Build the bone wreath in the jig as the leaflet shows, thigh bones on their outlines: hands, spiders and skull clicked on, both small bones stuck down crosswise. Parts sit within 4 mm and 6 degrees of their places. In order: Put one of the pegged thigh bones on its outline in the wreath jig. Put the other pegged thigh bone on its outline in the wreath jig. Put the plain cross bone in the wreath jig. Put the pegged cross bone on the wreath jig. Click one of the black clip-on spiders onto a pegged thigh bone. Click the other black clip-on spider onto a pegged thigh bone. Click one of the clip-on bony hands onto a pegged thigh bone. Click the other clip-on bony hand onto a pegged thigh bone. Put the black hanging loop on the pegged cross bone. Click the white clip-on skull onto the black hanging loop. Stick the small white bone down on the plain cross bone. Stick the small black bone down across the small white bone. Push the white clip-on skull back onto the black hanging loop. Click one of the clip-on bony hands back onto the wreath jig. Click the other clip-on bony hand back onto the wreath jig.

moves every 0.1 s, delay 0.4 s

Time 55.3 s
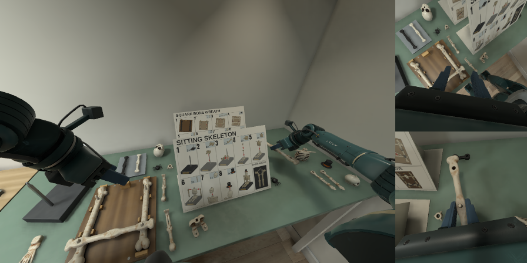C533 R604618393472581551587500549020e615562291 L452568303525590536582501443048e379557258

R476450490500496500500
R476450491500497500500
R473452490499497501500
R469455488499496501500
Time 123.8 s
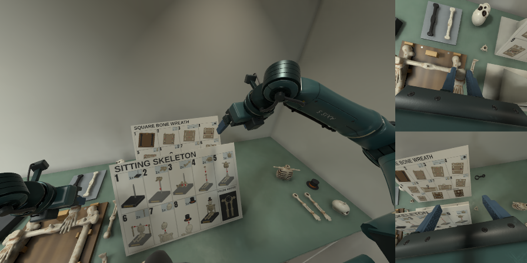C533 R529560345480582553594501535096e608546303 L404605307490590543597500524024e367557221

R519532538 L497522498
R520532538 L499514499
R520532537 L500508500
R520530536
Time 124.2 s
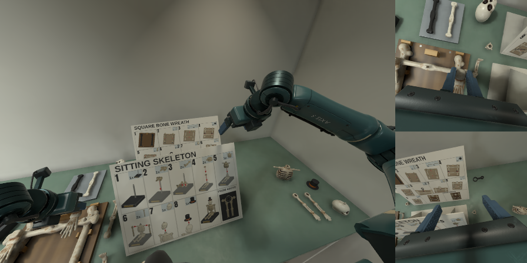C533 R533567354480582553594501535096e610549301 L402614306490590543597500523024e368558219

R518526530 L500501500
R515522524
R514523525
R514527528
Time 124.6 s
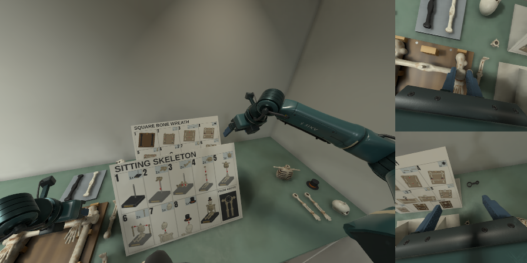C533 R541581370479582553594501535096e611553298 L401621306490590543597500523024e368559218

R512533532
R508538533
R502541533500500499500
R497542531
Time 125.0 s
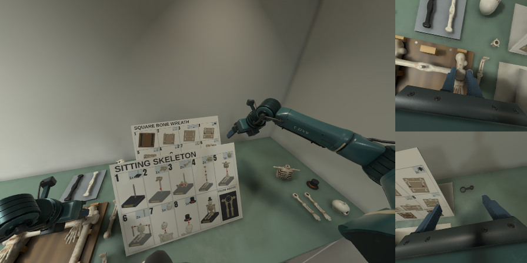C533 R548592383479582553594501535096e610556299 L401621306490590543597500523024e368560219

R493539527
R492534522501501500500
R494524516
R496515510
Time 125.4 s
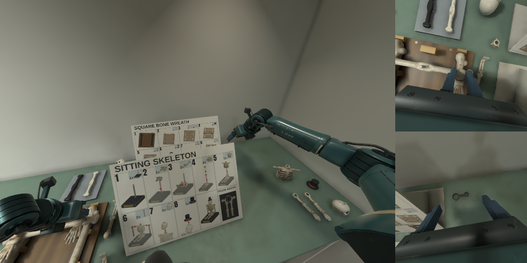C533 R551607397480582553594501535096e603562304 L401621306490590543597500523024e368560218

R498506505
R498502502
R500500501
hold
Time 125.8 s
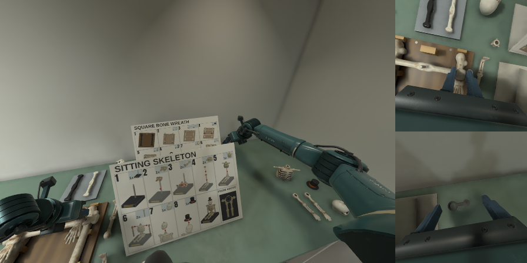C533 R548622407480582554594500534096e592568310 L401621306490590543597500523024e368560218

R500500500
hold
L500501500
L500505500500501500500
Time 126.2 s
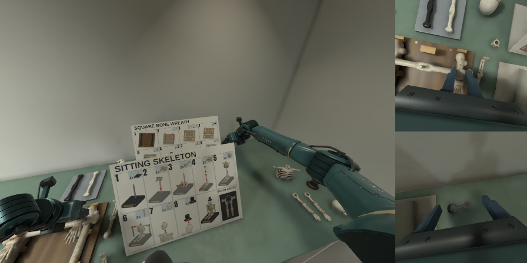C533 R548624408480582554594500534096e590569311 L401621306490590543597500523024e368560218

L500510499
L500511499
L500509500500500499500
L500507500
L500506500
L500505500
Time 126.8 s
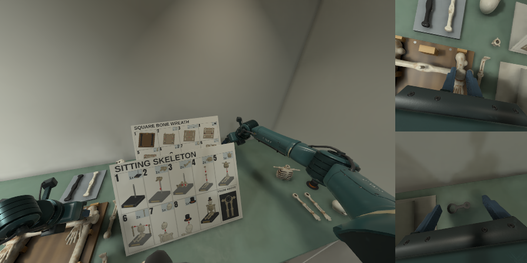C533 R548624408480582554594500534096e590569311 L401623306491590543598500522024e368560218

hold
hold
L500507501
L500510502
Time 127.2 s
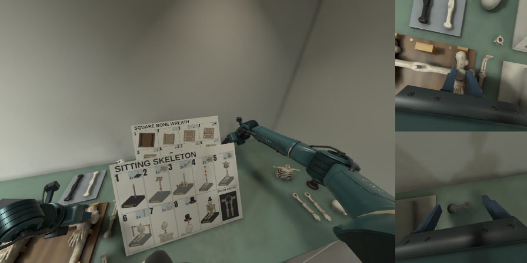C533 R548624408480582554594500534096e590569311 L401626306491590543598499522024e368561219

L499515503
L499519503
L499520503
hold
hold
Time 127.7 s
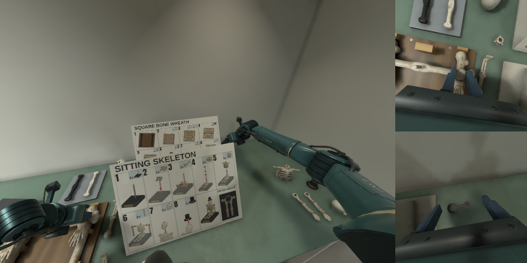C533 R548623408480582554594500534096e589569311 L400627306491590543598499522024e368562219

hold
L500510500
L500502498
L500499498
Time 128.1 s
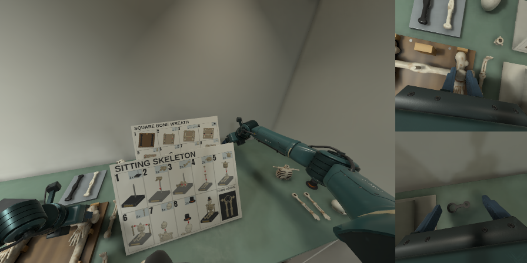C533 R548624408480582554594500534096e589569311 L400627307491589544598499522024e368562220

L500497499
L500496499
L500497500
hold
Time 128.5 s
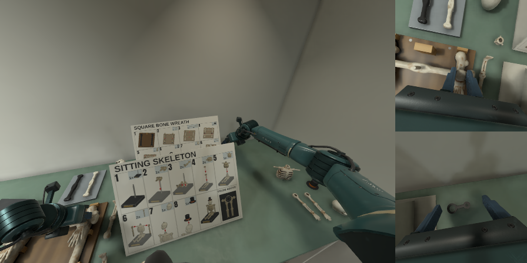C533 R548624408480582554594500534096e590569310 L401627306491590543598499522024e369561218

hold
hold
L500494500
L500489500
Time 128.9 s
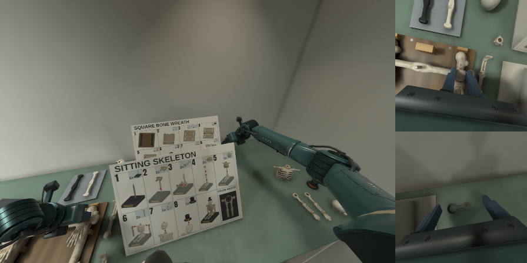C533 R548623408480582554594500534096e590569311 L401626306491590543598499522024e368561218

L500490500
L501494500
L500496500
hold
L500499500
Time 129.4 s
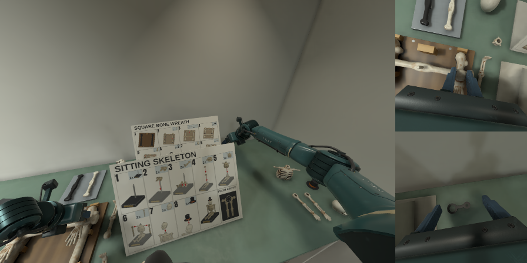C533 R548624408480582554594500534096e590569311 L401623306491590543598499522024e368560218

hold
hold
hold
L500508500498499500500
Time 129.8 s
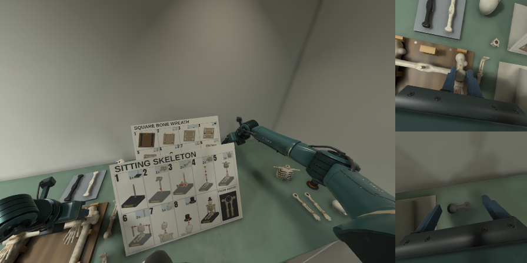C533 R548624408480582554594500534096e590569311 L401621306491590543598499522024e368560218

L501514499497498500500
L501514499497498500500
L500510500
L500508500
L500507500
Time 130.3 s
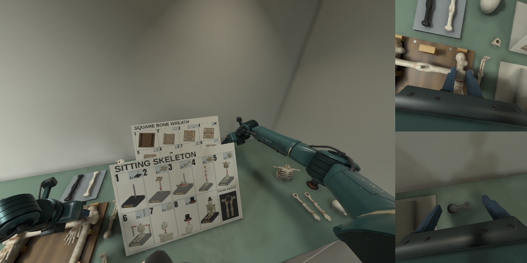C533 R548624408480582554594500534096e590569311 L401623306491591541597499523024e368560219

L500506500
L500507499
hold
hold
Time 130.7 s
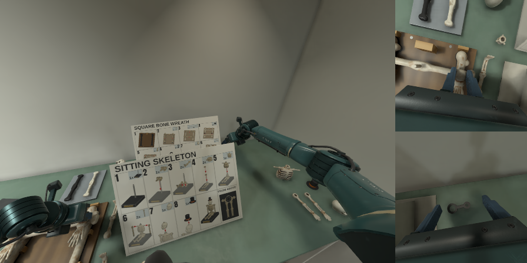C533 R548624408480582554594500534096e590569311 L401627306490591540597500524024e369563220

L500510501
L500513502
L499519503
L499524503
L500524501
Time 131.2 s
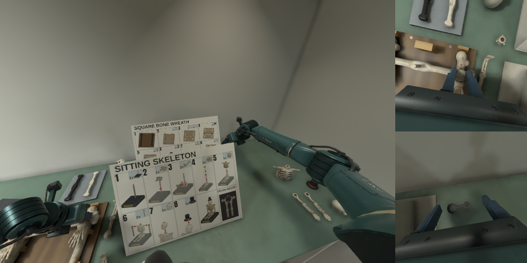C533 R548624408480582554594500534096e589569311 L401627306490591540597499524024e369563220

L500522501
hold
hold
L501513499
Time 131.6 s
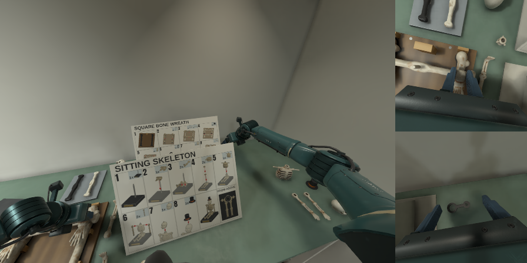C533 R548623409480582554594500534096e589569312 L400628307490591541597500524024e368564222

L501504497
L501500497
L501498497
L501496498
hold
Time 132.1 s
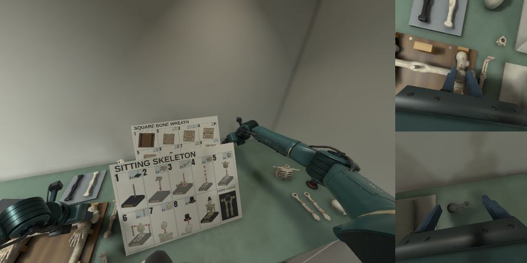C533 R548624408480582554594500534096e589569311 L400628307490591541597500524024e369564221

L500498501
hold
L500499500
hold
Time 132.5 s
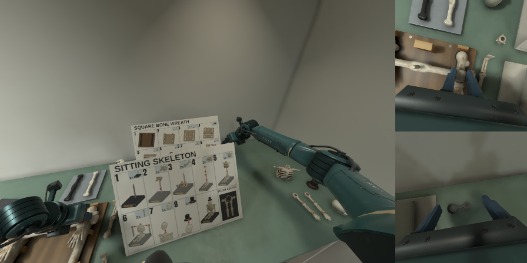C533 R548623408480582554594500534096e590569311 L401627305491591540597499524024e369563220

hold
L500502499
L500503499
L500504500e500499503
L500503500500500500515
hold
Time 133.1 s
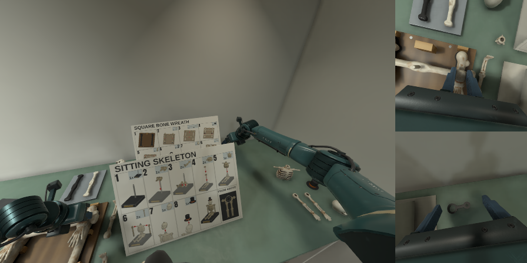C533 R548623408480582554594500534096e590569311 L401627306491591540597499524024e369563220

hold
hold
hold
hold
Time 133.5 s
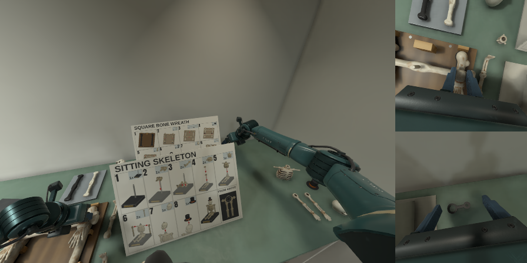C533 R548624408480582554594500534096e590569311 L401628306491591540597499524025e369562220

R493513500500499500500 L500487500
R487526500500498499500 L500474503500499500505
R487532499500498499500 L499469514500497501500
R493529500 L498474527501495501509
R497525500 L497486540502492501500
